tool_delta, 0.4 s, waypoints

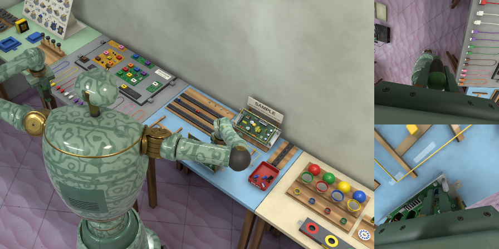R 189 1563 1200, 0 100 0, 44 0 -90, 12. L -617 1345 1383, 1 100 0, 76 -1 65, 29. Base. Camera 1602, 2 75 67, 100 -2 0

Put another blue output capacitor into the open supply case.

R500500499501500500515 L500500500500500500490 B500500500
